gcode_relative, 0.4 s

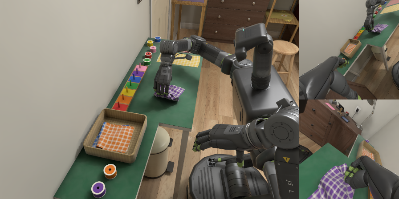R 446 -137 898, 0 -1 -100, 17 98 -1, 0, tips 18 39 125, 21 53 124, 4 51 122, -13 60 122, -27 62 109. L 286 335 1083, 0 0 -100, -86 52 0, 96, tips 15 12 123, 21 -106 124, 4 -106 125, -13 -107 122, -28 -104 102. Base. Camera 446 702 1598, 7 -74 -67, -100 -9 -1

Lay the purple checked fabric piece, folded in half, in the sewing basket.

T1 G91 G1 X3.3 Y31.6 Z-28.8 A-3.4 B0.8 C0.0 S0.1
T2 G91 G1 X0.0 Y0.4 Z-0.1
